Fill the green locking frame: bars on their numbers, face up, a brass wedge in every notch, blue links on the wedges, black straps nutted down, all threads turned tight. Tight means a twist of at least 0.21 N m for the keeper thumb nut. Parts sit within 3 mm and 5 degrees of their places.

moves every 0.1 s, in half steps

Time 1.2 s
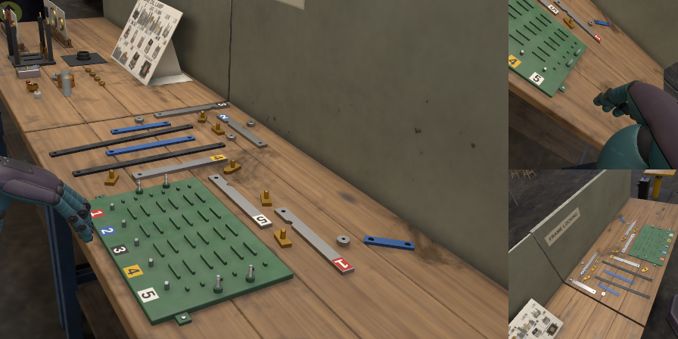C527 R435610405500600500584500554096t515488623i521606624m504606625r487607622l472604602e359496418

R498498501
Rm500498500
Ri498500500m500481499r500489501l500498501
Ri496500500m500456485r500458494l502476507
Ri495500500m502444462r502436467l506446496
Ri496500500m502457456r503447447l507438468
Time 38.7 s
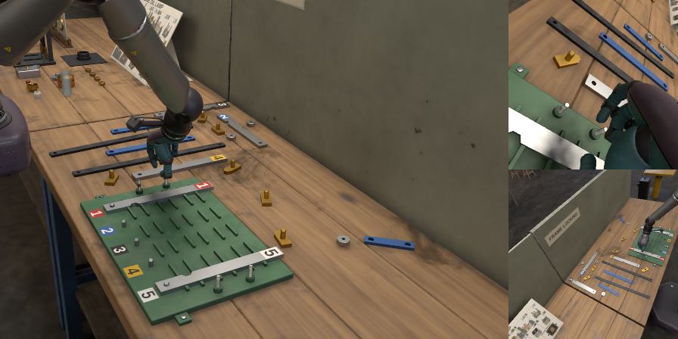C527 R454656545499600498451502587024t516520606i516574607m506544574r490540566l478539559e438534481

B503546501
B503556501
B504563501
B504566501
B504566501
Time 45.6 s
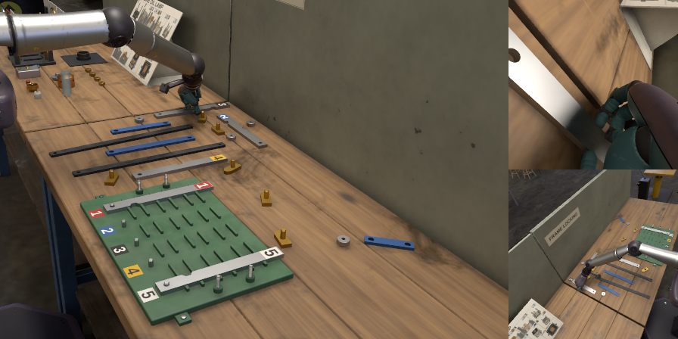C527 R460676698529594518449500586016t517524606i518565607m506544573r490540565l479539558e419585601

Rm500500497r500500497
Rt502518493i504482491m500500497r500500497l501501498
Rm500500497l501501498
Rm500500497r500500497l500501498
Rm500500497r500500497l500500498
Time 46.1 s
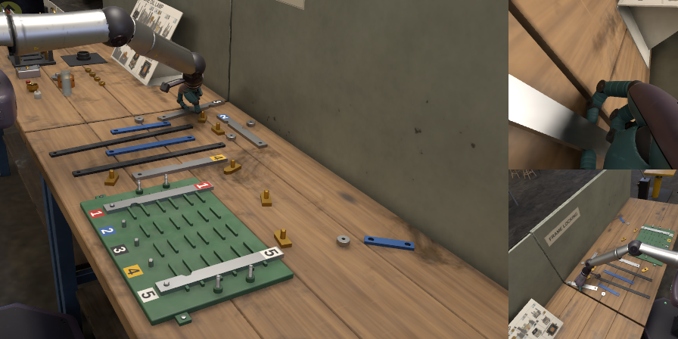C527 R460675698529594518450499586013t515525608i529563607m506544568r490540561l479540554e419585601

Rt505518491i492484492m500500497l500500498
Rm500500497r500501497l500501498
R496506493
R498498497t507518489i493483491m500501498l500501498
R497484495
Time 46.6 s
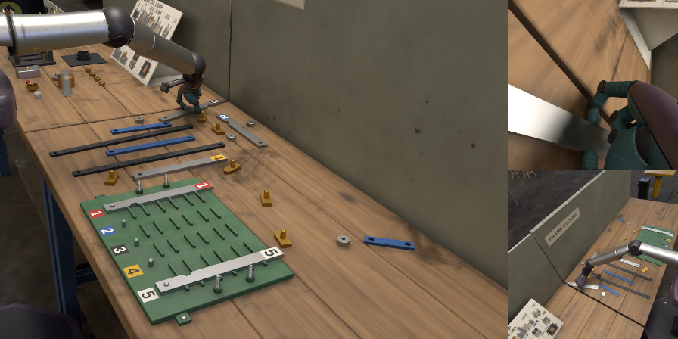C527 R460675697528594518449499586013t515526608i527564607m506544564r490541557l478541552e419585601

R499462491m500501498r500501499
R502432475
R505400449t503516491i500479488
R507390419r499501499e521382426
R508402392502500499500e522386409
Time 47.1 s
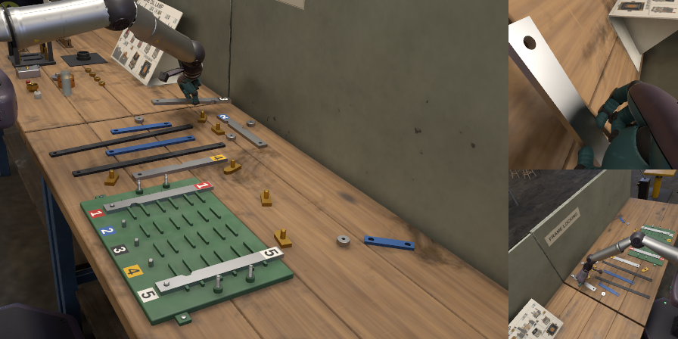C527 R460663691530594518449500586014t523526608i517566609m506545563r490542556l478542551e422570593

R510430374i504481490r499501499
R512458365
R513478363500500500500
R513490363t497517491
R511494364
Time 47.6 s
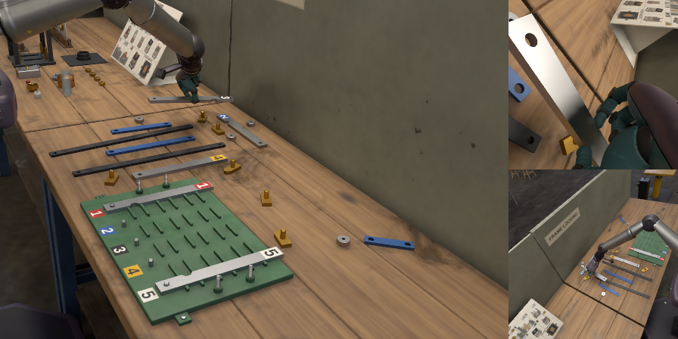C527 R463654664531593518449500586015t522526608i519566609m506545563r490543556l478542551e425555570

R512496361500500500500
R510496362
R512496361
R511496364500500500500
R511496364
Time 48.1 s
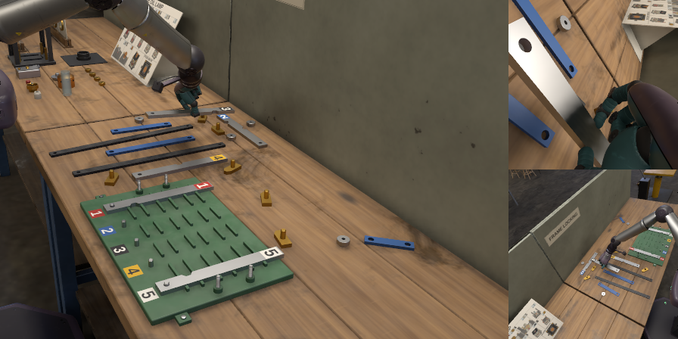C527 R465654638531593518449500586014t521526608i519566609m506545563r490543556l478542551e425551547

R511498364502500499500
R511496364
R511496364
R511496364t499517491i503481489e471494419
R510496366
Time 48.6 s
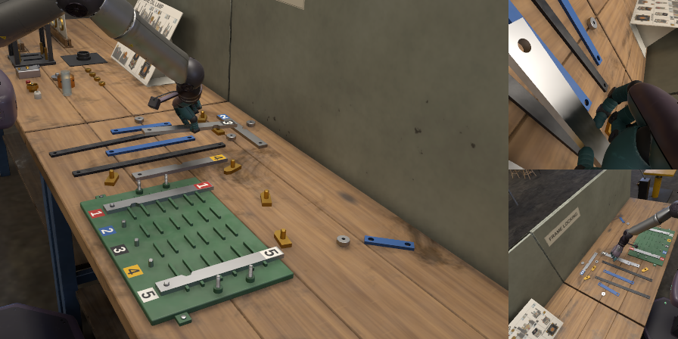C527 R467654607532593519449500586015t520526608i518565609m506545563r490543556l478542551e420550526

R510496366499500498500
R512496365
R511496364
R511496364500500500500
R511496364
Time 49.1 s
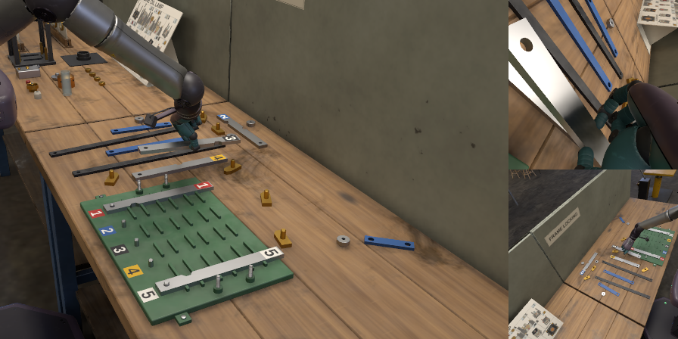C527 R470654579533593519449500586015t521526608i517565609m506545563r490543556l478542551e412550511

R509496365
R512496365t498517491
R510496366500500500500
R510496366501500497500
R509496365
